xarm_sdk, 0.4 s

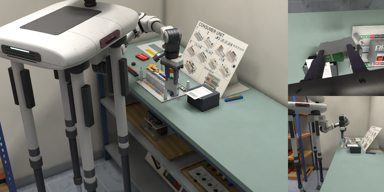R 379 -283 155, 0 0 -100, 35 94 0, 44. Base. Camera -1208 -1036 1077, 75 43 -50, 48 -87 -3
arm.set_servo_cartesian([378.6, -283.4, 155.1, -179.8, 0.2, 159.8])
arm.set_gripper_position(341)
base.move(0.0, 0.0, 0.0)

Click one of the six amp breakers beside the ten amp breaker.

arm.set_servo_cartesian([417.5, -251.2, 185.5, -179.8, 0.1, 195.0])
arm.set_gripper_position(271)
base.move(-0.1, -0.1, 0.0)
